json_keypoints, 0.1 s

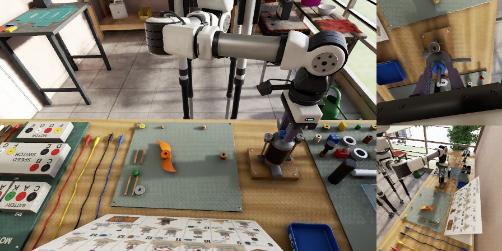R 717 187 166, 0 0 -100, -100 -1 0, 33. Base. Camera 1071 -28 582, -67 -9 -74, -7 100 -6
{"arm": {"points": [716.1, 187.0, 286.3, 743.0, 187.4, 166.4, 690.0, 187.0, 166.2]}, "base": [0.0, 0.0, 0.000]}

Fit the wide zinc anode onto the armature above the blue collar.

{"arm": {"points": [716.1, 187.0, 293.3, 746.5, 187.4, 173.4, 686.5, 187.0, 173.2]}}
